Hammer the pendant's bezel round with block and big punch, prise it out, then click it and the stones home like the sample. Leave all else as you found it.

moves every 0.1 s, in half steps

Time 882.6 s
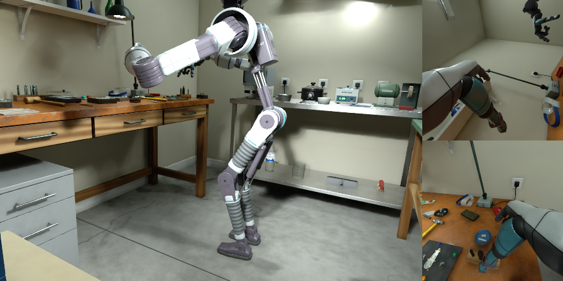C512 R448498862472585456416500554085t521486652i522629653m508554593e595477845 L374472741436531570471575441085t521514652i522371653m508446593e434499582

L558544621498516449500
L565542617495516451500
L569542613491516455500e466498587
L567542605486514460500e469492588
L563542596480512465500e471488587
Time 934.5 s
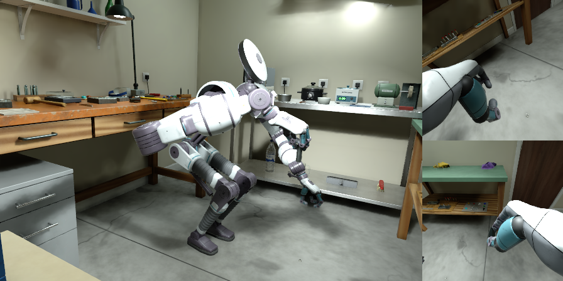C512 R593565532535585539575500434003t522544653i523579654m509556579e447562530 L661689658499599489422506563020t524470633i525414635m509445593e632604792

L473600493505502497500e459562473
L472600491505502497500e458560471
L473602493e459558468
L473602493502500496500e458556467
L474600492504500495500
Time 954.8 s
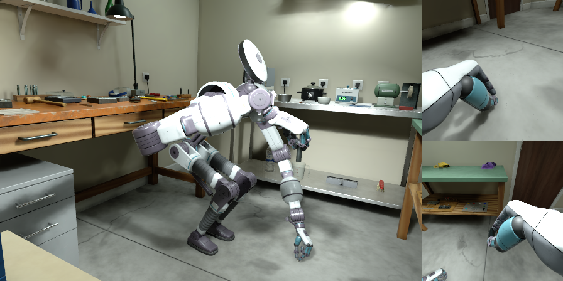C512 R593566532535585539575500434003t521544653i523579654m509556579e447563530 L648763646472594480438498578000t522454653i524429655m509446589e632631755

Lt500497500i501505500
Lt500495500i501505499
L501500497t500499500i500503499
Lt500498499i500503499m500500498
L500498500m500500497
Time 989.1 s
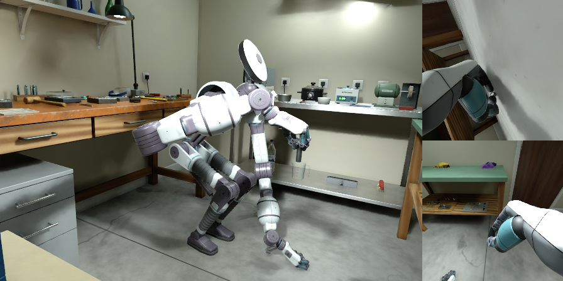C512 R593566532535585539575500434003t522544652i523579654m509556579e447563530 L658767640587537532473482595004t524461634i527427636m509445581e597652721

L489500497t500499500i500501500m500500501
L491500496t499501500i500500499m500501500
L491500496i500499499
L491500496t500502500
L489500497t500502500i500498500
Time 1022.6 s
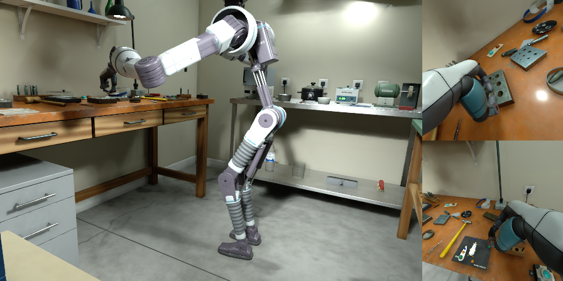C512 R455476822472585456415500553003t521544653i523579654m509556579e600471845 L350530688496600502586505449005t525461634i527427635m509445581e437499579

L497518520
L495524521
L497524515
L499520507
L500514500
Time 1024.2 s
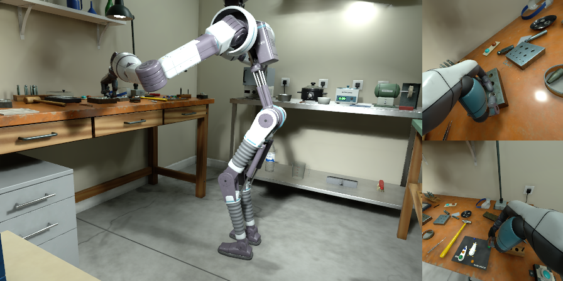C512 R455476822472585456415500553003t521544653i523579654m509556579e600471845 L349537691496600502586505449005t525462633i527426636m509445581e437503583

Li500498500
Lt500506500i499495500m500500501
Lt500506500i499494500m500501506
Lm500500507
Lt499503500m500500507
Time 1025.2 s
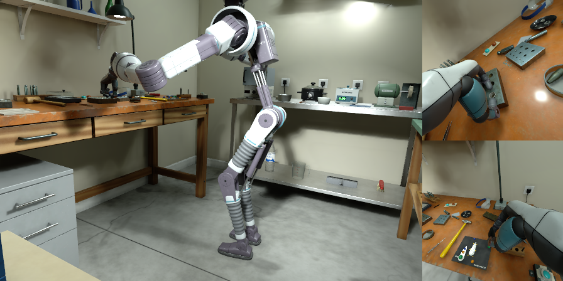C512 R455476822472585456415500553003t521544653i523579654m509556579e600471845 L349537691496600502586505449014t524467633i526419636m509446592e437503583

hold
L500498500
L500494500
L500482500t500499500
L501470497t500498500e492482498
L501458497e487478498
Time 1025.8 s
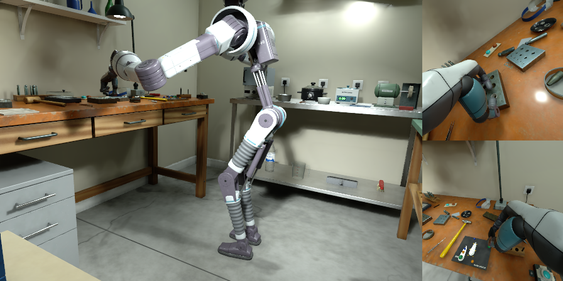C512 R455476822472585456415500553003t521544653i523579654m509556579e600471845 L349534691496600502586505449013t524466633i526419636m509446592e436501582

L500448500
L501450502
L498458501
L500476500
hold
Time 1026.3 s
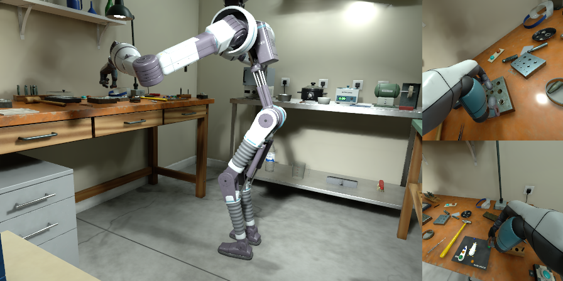C512 R455476822472585456415500553003t521544653i523579654m509556579e600471845 L349523691496600502586505449012t524465633i526419636m509446592e434497583

hold
hold
Lt500500501i499498502
Lt500508510i497489512
Lt500525519i495471518
Lt499538517i497460513
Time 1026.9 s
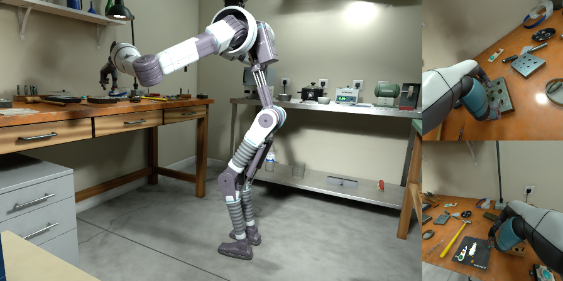C512 R455476822472585456415500553003t521544653i523579654m509556579e600471845 L349523691496600502586505449041t524482649i522396653m509446592e434497583

Lt501538508i499468504
Lt498524500i501483499
Li500494499
hold
hold
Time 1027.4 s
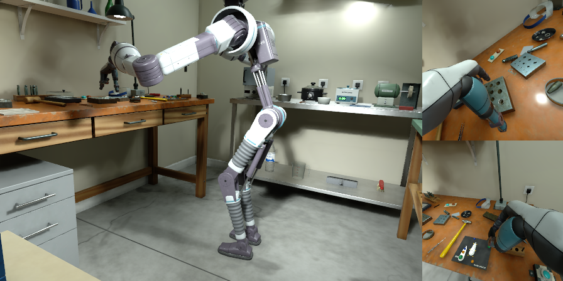C512 R455476822472585456415500553003t521544653i523579654m509556579e600471845 L349523691496600502586505449084t522513652i522371653m509446592e434497583

R495498496496500502500 L501496502503498496500t499497501i500503501
R486498492492502502500 L503492505506498494500t500494501i500506502
R475500484484504504500 L504488511513496491500t500491501i500509502
R467500477478504505500 L506486515517494486500t500489501i500510501
R458500473473504508500 L507482517523494483500t500490500i500510500
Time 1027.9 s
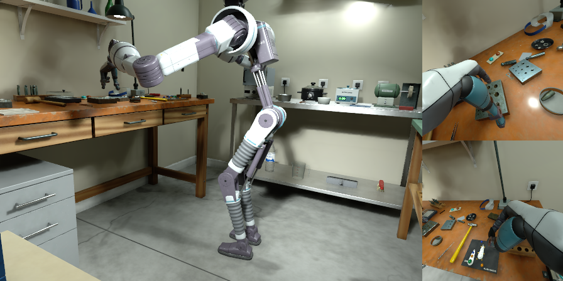C512 R449476818468577445416505555003t521544653i523579654m509556579e595477845 L351520695504599513588502453068t522503654i522383655m509446592e434498584

R450500468469506510500 L509478520528492480500i500510499
R450502463466506509500 L511478519530492479500i500510500
R449500462466506509500 L511476519530492479500t499498498i499510500
R448500463466508509500 L512478521529492477500t499495500i499510500
R448502463466508509500 L511480524527492478500t500492500i500510500
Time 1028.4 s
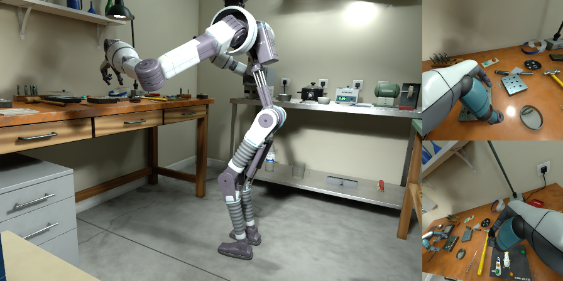C512 R434475807459554427419515557003t521544653i523579654m509556579e583492841 L355513702521589540591496460051t521494653i521400655m509446592e435502585

R448502463466506509500 L511478524528490480500t500490500i500506500
R448502463467506511500 L512478521530490479500t500489500i500505500e512518500
R449502462467508511500 L512480521530492479500t500489500i501505500
R448502460466508509500 L512480521530492479500t500501500i500502500
R448502460466506509500 L513482523529492477500t500498500i501506500m500500499
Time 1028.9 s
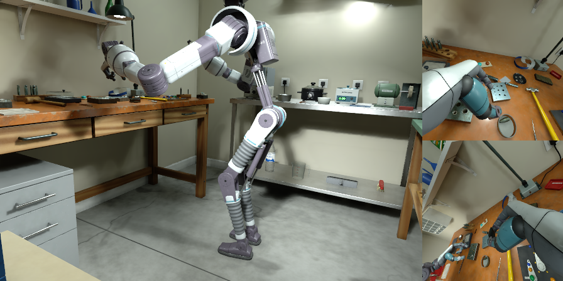C512 R419474796451525417420526555003t521544653i523579654m509556579e571508833 L358507709533570564593488465037t521483653i522407655m509446592e438507586

R447504461466506509500 L513482523529492477500t500499500i500501500m499500501
R447504461465508510500 L513480525530492479500t500495500
R447502458465508510500 L515482524530490479500t500495500m500500501
R449502457466508509500t505526490 L514480522530490479500t500498500i500501500
R447502458466506509500 L513482525530492479500t500495499i500506499m500500498
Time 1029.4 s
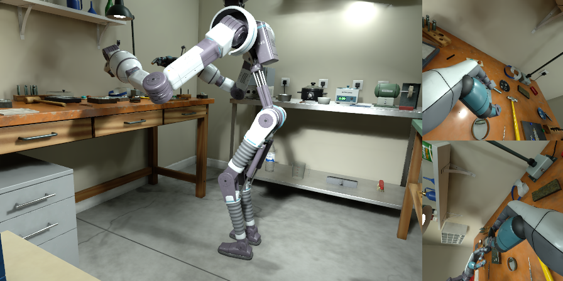C512 R405474785445493417421536549003t521544653i523579654m509556579e558523820 L362500716538542582592479468030t521478653i522409655m509446593e443516590

R447502458466506509500 L514484526527492478500t500498500i500499500m500499500
R447502458466508509500 L514482526527492478500i500498500m500500501
R447502458466508509500 L514482526530492479500m500500501
R449502457466508509500 L516482525530490479500
R454502461471506509500 L516482525530490479500
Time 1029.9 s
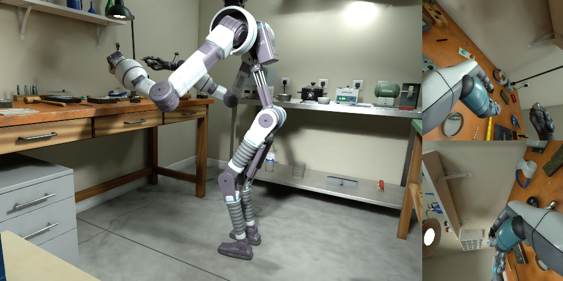C512 R390473774442464427420543541003t521544653i523579654m509556579e544538800 L366494724536511593590469469029t521477653i522408655m509446593e450526596

R461502467474506507500 L516480525530492479500
R474502478482504505500 L517482527530492479500
R483502486489504504500 L517482527529492477500
R493498495 L518482529529492477500
L518482529530490479500
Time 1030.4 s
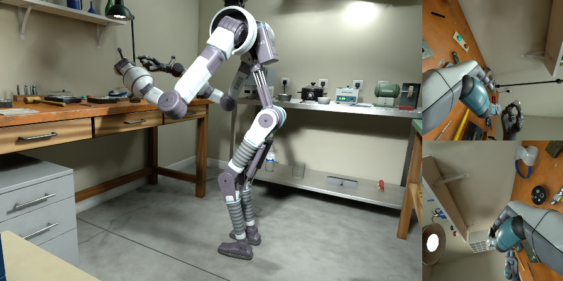C512 R385473770442453434419545539003t521544653i523579654m509556579e538543788 L370488731528479594585460466029t521477653i522408655m509446593e458537605

L518482529528490480500
L516482530528492480500
L518482533524494482500
L518484538520494487500
L518486540513496491500
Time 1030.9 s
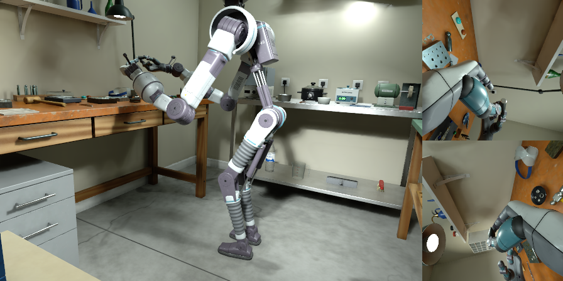C512 R385473770442453434420545539003t521544653i523579654m509556579e538543788 L374482740517456588581455462029t521477653i522408655m509446593e467546618

L519490542506498494500
L517490539
L515494535
L509496525
L507496517
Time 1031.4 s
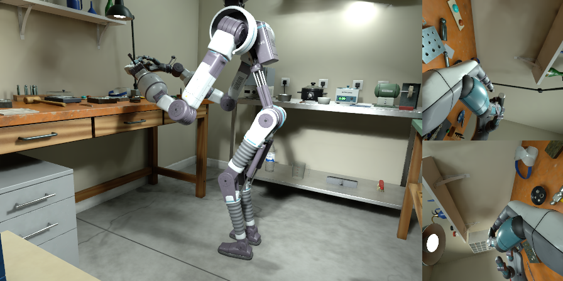C512 R385473770442453434420545539003t521544653i523579654m509556579e538543788 L377480749515454587580454462029t521477653i522408655m509446593e468548626

hold
L501498502
hold
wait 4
L500494509t500496500i500503500
L501488518t500494500i500504500
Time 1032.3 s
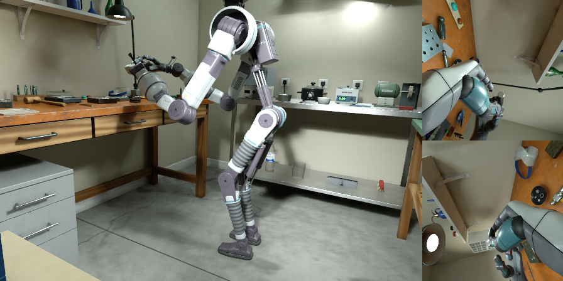C512 R385473770442453433420545539003t521544653i523579654m509556579e538543788 L378479751515454587580454462026t521474653i522410655m509446593e468548627

L500482530i500504500
L501480536t500496500i500504500
L502480533t500494499i501507499m500500499
L502486524502500499500t499500500i500501500m500499500
R501498497 L501492513t500498500i500502500
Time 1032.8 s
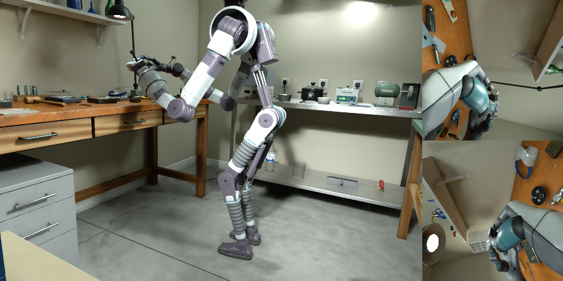C512 R385473770442453434420545539003t521544653i523579654m509556579e538543788 L378474759515453587580454461018t521469653i523415654m509445592e465547635

Lt500497501i500502501m500500501
L500496500t500496500i500504500
L500498500t500495500i501505500
Lt500495500i501505500
Li501504500
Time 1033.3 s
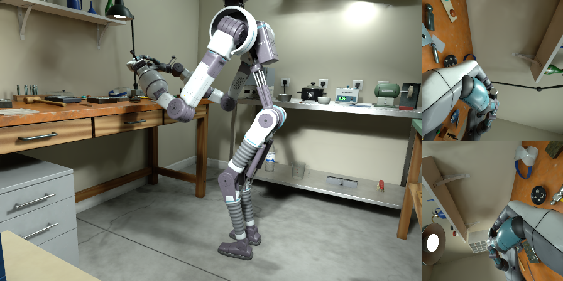C512 R385473770442453434420545539003t521544653i523579654m509556579e538543788 L378474759515453587580454461009t522463654i524421655m509446593e465546636

Lt500501500i500505500
Lt500501500i500505500
Li500502500
L500500500t501487497i502509497m500500498
R500500500 Lt502476492i503519492m500501496
Lt503468488i505527488
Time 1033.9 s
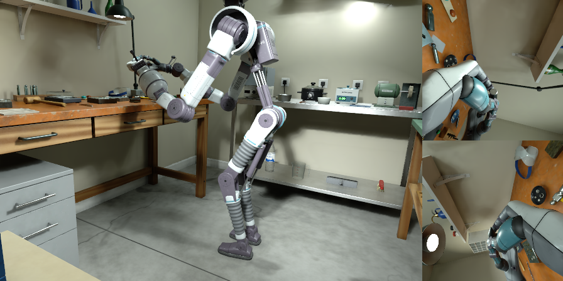C512 R385473770442453433420545539003t521544653i523579654m509556579e538543788 L378474759515453587580454461005t521461653i524426654m509446591e465546636

Lt503470489m500500496
Lm500500496
Rt505519493i503480494 Li502527488m500500496
Rt502506498i501493498 Lt503472490m500500496
Rt501499500i500499500
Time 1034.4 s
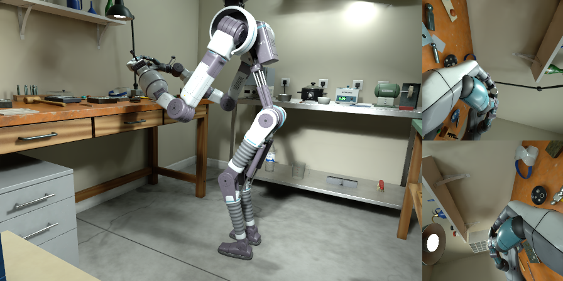C512 R385473770442453434419545539003t520546652i523581655m509556579e537543788 L378474759516453587580454461002t520459652i532427654m509446585e465546636

Rt501498500i500499499 Lt506472490m500500496
Ri500498499
R502498499t500498500i500498499 Lt510473490i496526488m500499497
Rt500496500i500499499
Rt500491501i500502500m500499504
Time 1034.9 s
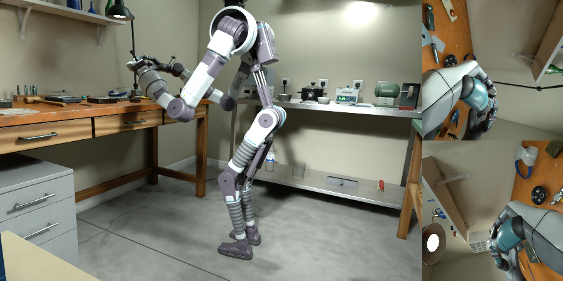C512 R385473770442453434419545539007t520542652i523583655m509556579e537543788 L378474759516453587580454461003t518459652i526426654m509445580e465546636

Rt501491501i500504500m500499508 Lt512478493i502519493m500499498
Rt501493501i500503500m500498509 Lt511484495i501512496
Ri499500500m500500507 Lt509487496i500509497m500499498
Rt500498500i500498500m500500503 Lt504488496
Ri500497500m500500503 Lt496495499i501505499m500500501
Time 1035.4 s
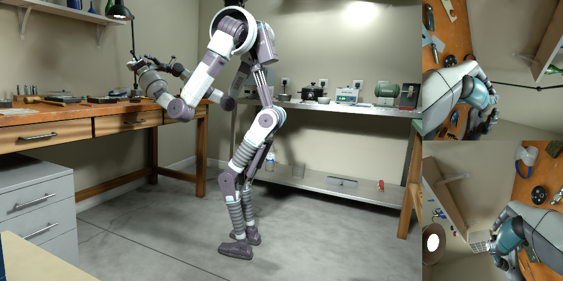C512 R385473770442453434419545539017t521533653i522586655m509554589e538543788 L378474759515453587580454461000t527450650i525433652m509444578e465546636

R500502500m500500503 Lt494509503i499491503m500502515
Lt495506503i499495503m500502515
Lt497502502i499498502
Lt499497501
Lt500495500i501505500
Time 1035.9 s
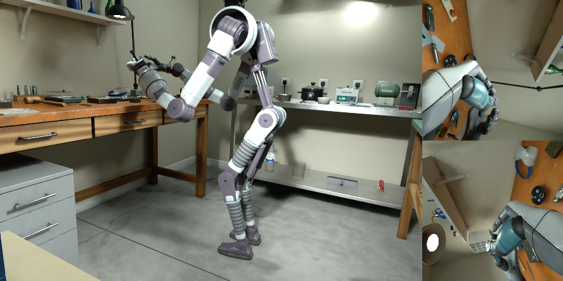C512 R385473770442453434420545539016t521532653i523584655m509554592e538543788 L378474759515453587580454461000t522454653i524429655m509446592e465546636

Lt500495500i501505500
Lt500496500i501505500
Lt500493498i501508498m500500499
Lt502481493i503519492m500500497
Lt502479492i503521491m500501496
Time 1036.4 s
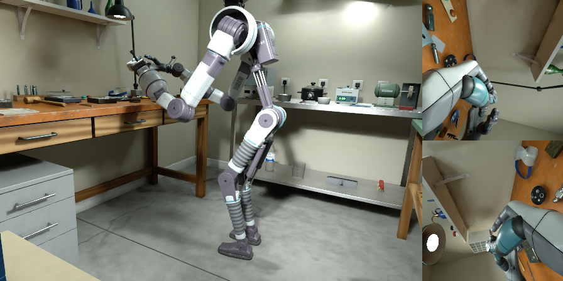C512 R385473770442453434420545539016t521532653i523584655m509554592e538543788 L378474759515453587580454461000t521449653i525435655m509446591e465546636

Lt501487495i502513495m500500496
Lt501495498i501504499m500500496
Lt501499499i501501500m500500496
Lm500500496
Lm500499497
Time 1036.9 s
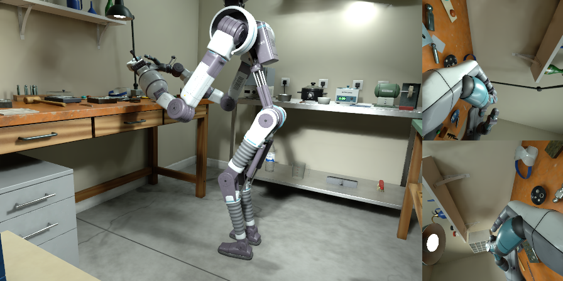C512 R385473770442453434420545539016t521532653i523584655m509554592e538543788 L378474759515453587580454461000t521450653i526434655m509446585e465546636

Lt500498499m500499499
Lm500500501
hold
hold
R503502505504500500500t500498500i500501500 L496500493m500500501
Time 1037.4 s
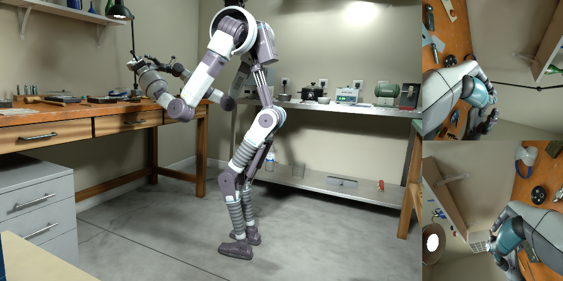C512 R385473770442453434420545539016t521532653i523584655m509554592e538543788 L378474759515453587580454461000t521451652i526434655m509446584e465546636

R507504512508500498500 L491500484t500505501i499495501m500500503
R511506517516498496500 L485502472498500501500t500518501i497481501m500500506
R512510518522496495500m500500501 L479502461496500505500t500526501i496474500m500500507
R510518515528496494500 L476506447490500508500t500521500i497479499
R506528503535496492500 L477510437486500512500
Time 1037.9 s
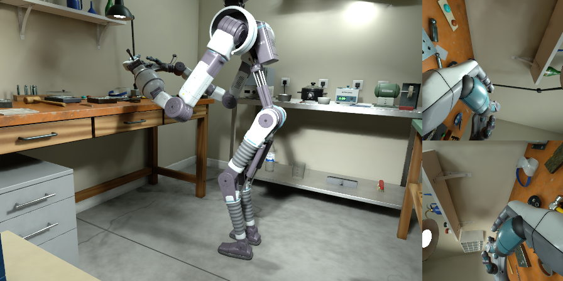C512 R387476774442467426420541544019t521531653i523585655m509554593e542538798 L373475750516457589581455463026t521474654i522410656m509446592e462544628

R498534488536498491500 L480512431480500518500
R493538474535496492500 L484514429476500522500
R489542467535496492500 L486516428472500524500
R487546464536496491500 L487518430470500524500
R487544464536496491500 L489516431470500524500t501499500
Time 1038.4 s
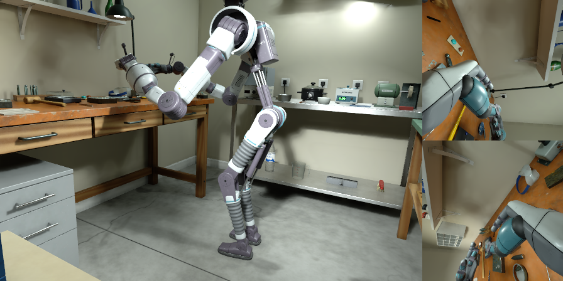C512 R385489767443498418421530554019t521531653i523585655m509554593e541533804 L369480732522483596590465473031t521478653i522406655m509446592e457537606

R487544464536496491500 L489516431471500525500
R487546464536498491500 L489516431471500525500
R486544462535498492500 L489516431472500524500
R487544459535496492500 L489516431472500524500
R487546459536496491500 L490518432471500525500
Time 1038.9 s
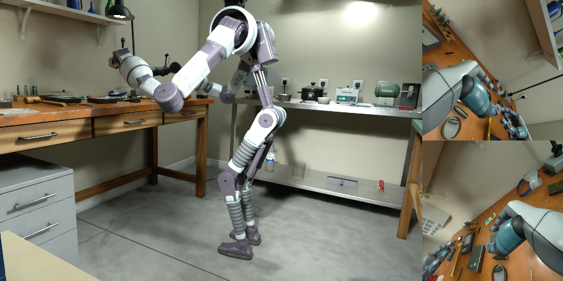C512 R382503756446529421421517560019t521531653i523585655m509554593e535531805 L367486713522514597596480481031t522477653i522406655m509446592e456526586

R486544462536496491500 L490516432471500525500
R486544462535496492500e470486498 L488516433472500524500
R488546466532498492500e473490497 L488516433471500523500
R490548469530498493500 L491518434470500524500
R493554474524498494500 L493516433471500525500
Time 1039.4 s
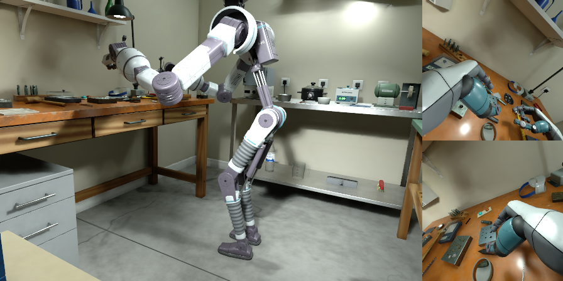C512 R379517747451556433420503560019t521531653i523585655m509554593e528529803 L364492694515545588599498484031t522477653i522406655m509446592e458515568

R494554481516498496500 L493516433472500524500
R497552490 L491518434471500523500
R498546496503500501500 L492520436471500523500
R500536500 L492518436471500525500
R500522500 L494518435471500525500
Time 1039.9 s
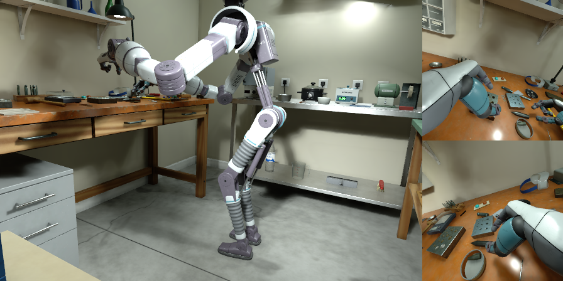C512 R378530745453562437420500560019t521531653i523585655m509554593e529532800 L361497675501569573597517483031t522477653i522406655m509446592e463503554

R500508500 L493518433472498524500
L492520436471498523500
L494518444473500522500
L495516453478500519500
L495512466484500513500
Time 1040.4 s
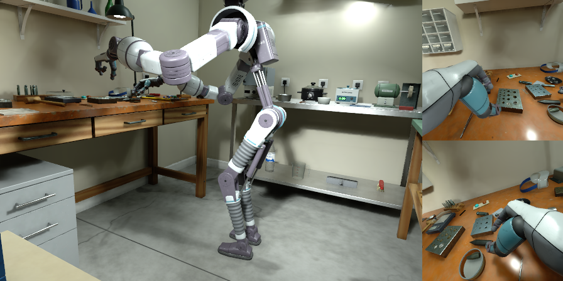C512 R378531745453562437420500560019t521531653i523585655m509554593e529533799 L358503658484583554592532477031t522477653i522406655m509446592e470493543

L497508479490500508500
L499502489495500503500
hold
hold
hold
hold
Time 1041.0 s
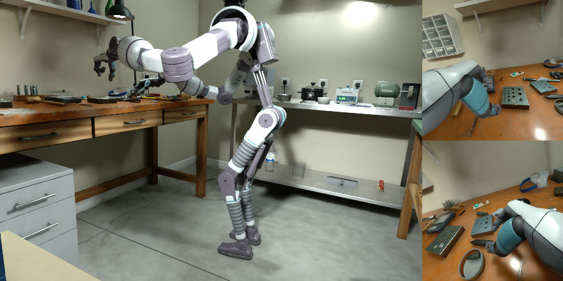C512 R378531745453562437420500560019t521531653i523585655m509554593e529533799 L358504655482585550591534475031t522477653i522406655m509446592e471491541

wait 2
R498506496e497496504
R495512491t501507499i501494499m500500499e495498498
R491518484t500501500i500499500m500501500e493506488
R489522481502500499500t500504499i500497499
R490520482t501513497i502488497m500500497
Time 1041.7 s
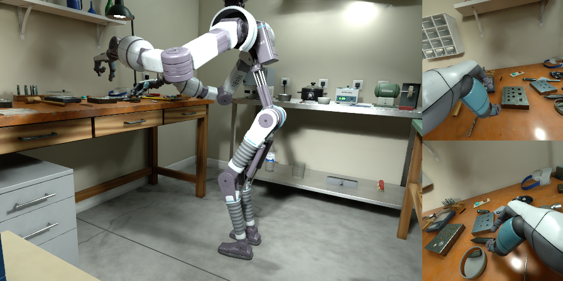C512 R376535742453562437420500560014t521534653i523583654m509555593e528533797 L358504655482585550591534475031t522477653i522406655m509446592e471491541

R493514488t500501500i500498500m499500500
Rt501508498i501492498m500500498 L500500500
Rt499492502i498508502m500500502
Ri499507502
R500502500
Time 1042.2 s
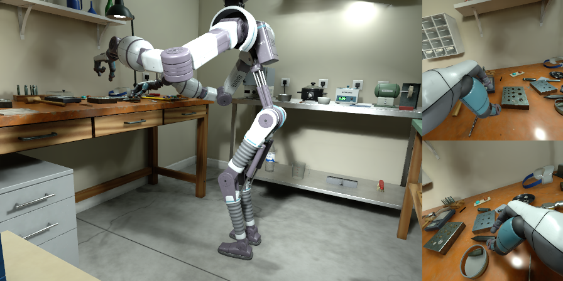C512 R375536740453562438420500560012t521536653i523581654m509554593e527534796 L358504655482585550591534475031t522477653i522406655m509446592e471491541

hold
hold
hold
R499502498
R498506496
R497508495
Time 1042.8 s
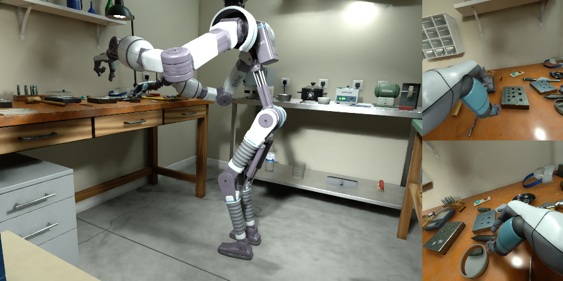C512 R375537740453563438420500560015t521533653i523583655m509554593e527534795 L358504655482585550591534475031t522477653i522406655m509446592e471491541

R495510496497500499500
R495510496
R498508496500500500500
R499506498
R500506500
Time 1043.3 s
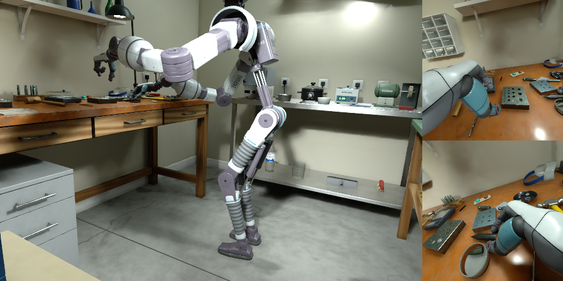C512 R374539739453562437420501560015t521533653i523583655m509554593e527535794 L358504655482585550591534475031t522477653i522406655m509446592e471491541

R500506500
R500506500
R500506500
R501506502
R500500500
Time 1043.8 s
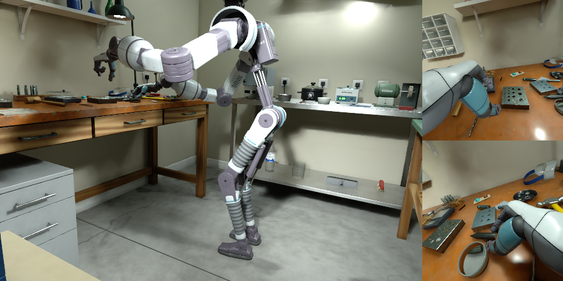C512 R374541739453562437420500560015t522533653i523583655m509554593e527536794 L358504655482585550591534475031t522477653i522406655m509446592e471491541

hold
Rt499499500
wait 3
Rt500501500i500498500
Rt500504500i501495500
R500498500t500505500i501494500
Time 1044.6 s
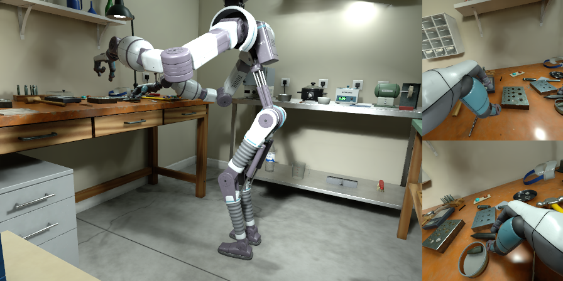C512 R374541739453562437420500560012t522535653i524580655m509554593e527536794 L358504655482585550591534475031t522477653i522406655m509446592e471491541

Ri501494500
Rt500504500i499500500
Rt499504500i499502500
Rt500503499i501494498
Rt501517494i503479493m500500497
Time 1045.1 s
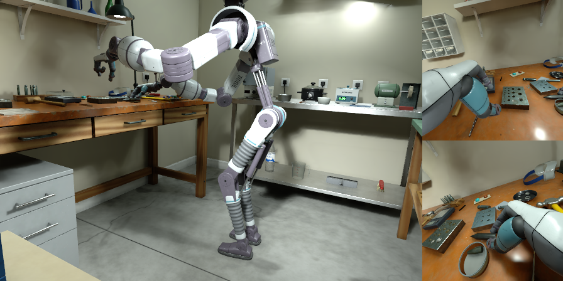C512 R374540739453562437420500560006t521539653i524576655m509554593e527535794 L358504655482585550591534475031t522477653i522406655m509446592e471491541

Rt503523491i505473490m500499496
Rt503525491m500499496
R500502500t503525491i504475491m500500496
Rt504525491i503474490m500500496
Rt504526490m500500496
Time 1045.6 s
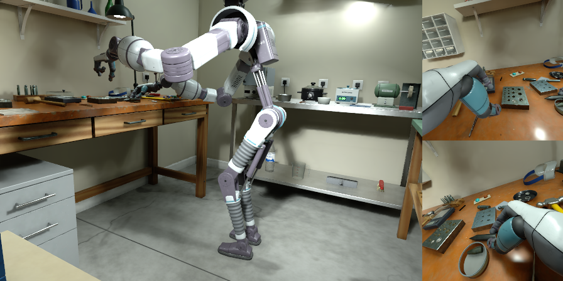C512 R374540739453562437420500560003t520541652i525574655m509554586e527536794 L358504655482585550591534475031t522477653i522406655m509446592e471491541

Rt505529489i504471488m500500496
R498502501t506531487i505469486m500500496
Rt506533486i502466484m500500496
Rt508537483i502463480
Rt510541480i507460478m500501498
